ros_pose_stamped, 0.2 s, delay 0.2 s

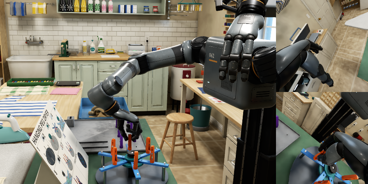R 462 -102 126, -7 0 -100, -99 12 7, 10, tips 17 36 123, 25 62 124, 6 62 124, -13 42 57. L 362 397 480, -1 0 -100, -73 -69 0, 96, tips 17 13 122, 29 -106 123, 6 -107 125, -18 -107 121. Base. Camera 808 1005 605, -32 -92 -24, -95 32 2
right_pose: {position: {x: 0.4617, y: -0.1019, z: 0.1261}, orientation: {x: 0.665, y: -0.746, z: -0.022, w: 0.028}}
right_gripper: {position: 0.0095}
right_thumb: {thumb_x: 0.0166, thumb_y: 0.0357, thumb_z: 0.1226}
right_index: {index_x: 0.0249, index_y: 0.0619, index_z: 0.1242}
right_middle: {middle_x: 0.0056, middle_y: 0.0615, middle_z: 0.1238}
right_ring: {ring_x: -0.0134, ring_y: 0.0417, ring_z: 0.0572}
left_pose: {position: {x: 0.3624, y: 0.3973, z: 0.4804}, orientation: {x: 0.918, y: -0.396, z: -0.003, w: 0.001}}
left_gripper: {position: 0.0960}
left_thumb: {thumb_x: 0.0169, thumb_y: 0.0127, thumb_z: 0.1220}
left_index: {index_x: 0.0291, index_y: -0.1060, index_z: 0.1235}
left_middle: {middle_x: 0.0056, middle_y: -0.1069, middle_z: 0.1246}
left_ring: {ring_x: -0.0180, ring_y: -0.1070, ring_z: 0.1210}
base: {forward: 0.0000, left: 0.0000, turn_left: 0.000}

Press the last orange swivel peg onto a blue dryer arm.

right_pose: {position: {x: 0.4600, y: -0.1111, z: 0.1690}, orientation: {x: 0.665, y: -0.746, z: -0.022, w: 0.028}}
right_gripper: {position: 0.0263}
right_thumb: {thumb_x: 0.0166, thumb_y: 0.0257, thumb_z: 0.1236}
right_index: {index_x: 0.0259, index_y: 0.0679, index_z: 0.1242}
right_middle: {middle_x: 0.0056, middle_y: 0.0686, middle_z: 0.1248}
right_ring: {ring_x: -0.0134, ring_y: 0.0397, ring_z: 0.0636}
left_pose: {position: {x: 0.3620, y: 0.3973, z: 0.4806}, orientation: {x: 0.918, y: -0.396, z: -0.003, w: 0.001}}
base: {forward: 0.0000, left: -0.0001, turn_left: 0.000}
